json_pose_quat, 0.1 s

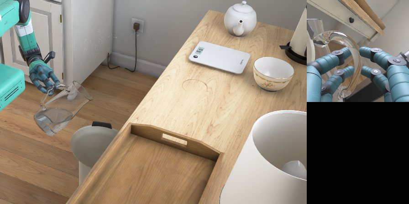R 407 -25 703, -65 -76 -9, -59 43 68, 9, tips 18 -16 146, 18 9 145, -18 10 145, -18 -13 146. Camera -852 -851 1773, 76 25 -60, 37 -92 9
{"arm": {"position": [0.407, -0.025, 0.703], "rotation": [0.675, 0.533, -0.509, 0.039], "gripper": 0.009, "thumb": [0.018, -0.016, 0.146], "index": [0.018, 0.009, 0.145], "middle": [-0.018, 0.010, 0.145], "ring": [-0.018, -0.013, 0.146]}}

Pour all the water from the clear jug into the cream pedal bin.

{"arm": {"position": [0.410, -0.036, 0.700], "rotation": [0.674, 0.572, -0.467, -0.001], "gripper": 0.000, "thumb": [0.021, 0.016, 0.128], "index": [0.010, -0.021, 0.127], "middle": [-0.025, -0.028, 0.117], "ring": [-0.026, 0.019, 0.128]}}
